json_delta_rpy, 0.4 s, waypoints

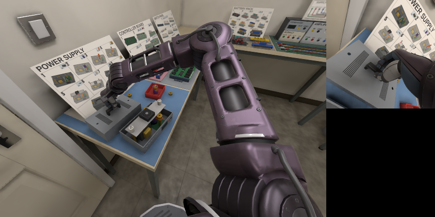R 564 -50 100, 0 1 -100, 89 45 0, 9, tips 13 28 104, 20 50 105, 5 50 105, -8 34 50, -18 33 45. Base. Head -31 46. Camera 122 -43 482, 60 -36 -72, -51 -86 0

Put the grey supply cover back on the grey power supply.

{"arm": {"position": {"x": -17.3, "y": -14.4, "z": 82.7}, "rotation": {"roll": -0.2, "pitch": -0.3, "yaw": 0.0}, "grip": 0.00, "thumb": {"thumb_x": 1.8, "thumb_y": 16.4, "thumb_z": -5.8}, "index": {"index_x": -1.4, "index_y": -7.7, "index_z": -2.7}, "middle": {"middle_x": -0.3, "middle_y": -7.8, "middle_z": -3.4}, "ring": {"ring_x": 0.0, "ring_y": 0.5, "ring_z": -2.1}, "little": {"little_x": -0.1, "little_y": 1.0, "little_z": -1.9}}, "base": {"forward": -0.1, "left": 0.2, "turn_left": 0.0}}
